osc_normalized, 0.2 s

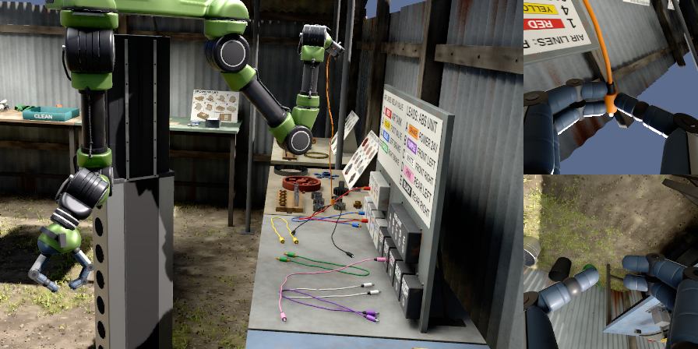R 369 -418 194, 26 -4 -97, 17 99 0, 24, tips 0 -21 130, 12 20 130, -12 20 130. L 76 724 735, -14 93 -33, -86 4 50, 6, tips 0 12 129, 12 -12 130, -12 -11 130. Base. Camera 1520 -829 766, -74 63 -24, 64 77 5

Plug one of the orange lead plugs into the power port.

[0.000, 0.000, 0.000, 0.000, 0.000, 0.000, 0.62, 0.000, 0.000, 0.000, 0.000, 0.000, 0.000, 0.000, 0.000, 0.000, 0.000, 0.000, 0.000, 0.000, 0.000, 0.000, 1.00, 0.000, 0.000, 0.000, 0.000, 0.000, 0.000, 0.000, 0.000, 0.000, 0.000, 0.000, 0.000]
